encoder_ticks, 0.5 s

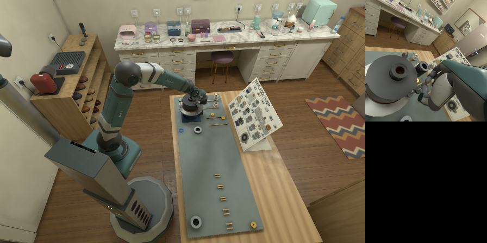R joints 31 24 107 12 0, 560 -285 1082, 0 0 -100, 86 -52 0, 4, tips 18 33 106, 18 61 108, 7 44 67. Torso joints 720. Base. Camera -245 -501 1921, 58 24 -78, 37 -93 0
2403,2323,3271,2180,2046,4,18,33,106,18,61,108,7,44,67,720,0,0,2048

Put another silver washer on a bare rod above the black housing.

2405,2328,3275,2171,2045,0,18,36,105,18,58,106,7,44,67,720,0,0,2048
